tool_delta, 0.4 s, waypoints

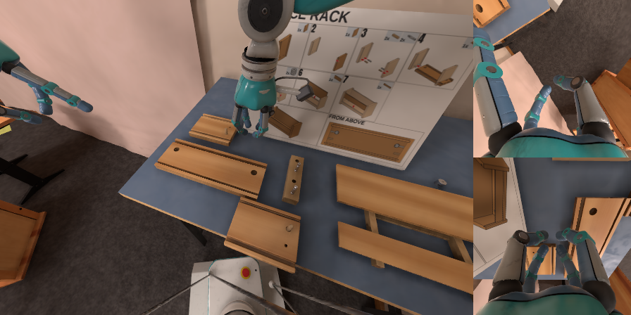R 37 253 286, -1 100 0, -90 -1 -43, 22, tips 0 -17 123, 17 0 123, 0 18 123, -17 0 123. L -355 173 237, 0 100 0, -1 0 -100, 10, tips 0 12 124, 96 0 109, 0 -11 123, -93 0 111. Base. Head -5 52. Camera 331, 0 79 62, 100 0 0

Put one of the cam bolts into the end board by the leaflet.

R620442496500501501499t500501500i501500500m500500500r500500500 L500500500500500500501t500500500i500500500m500500500r497500497 B500500500 E499500
